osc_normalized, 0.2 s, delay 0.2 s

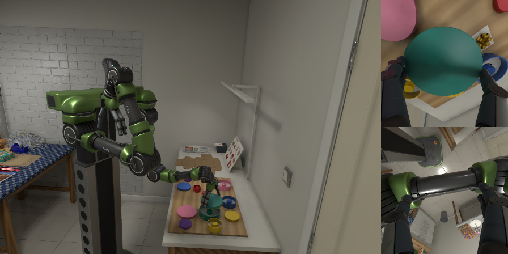R 271 -206 1459, 0 0 -100, 100 0 0, 126, tips 0 -75 146, 12 74 147, -12 74 147. L 517 360 903, 2 8 -100, 21 97 8, 126, tips 0 77 144, 12 -78 144, -12 -78 144. Base. Camera 1042 -834 1742, -49 83 -27, 85 52 4

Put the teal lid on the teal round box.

[0.000, 0.000, 0.000, 0.000, 0.000, 0.000, -1.00, 0.000, 0.000, 0.000, 0.000, 0.000, 0.000, 0.000, 0.000, 0.000, 0.003, -0.008, -0.039, -0.007, 0.004, -0.004, -0.94, 0.000, 0.000, 0.000, 0.000, 0.000, 0.000, 0.000, 0.000, 0.000, 0.000, 0.000, 0.000]
